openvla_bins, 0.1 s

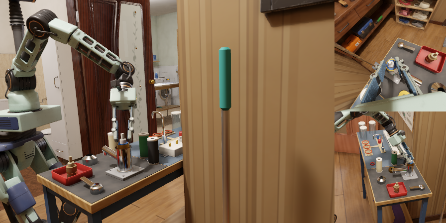R -155 82 897, 6 86 -51, -100 4 -5, 34. Camera 365, -5 -98 -17

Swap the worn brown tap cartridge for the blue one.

127 119 128 131 129 128 62
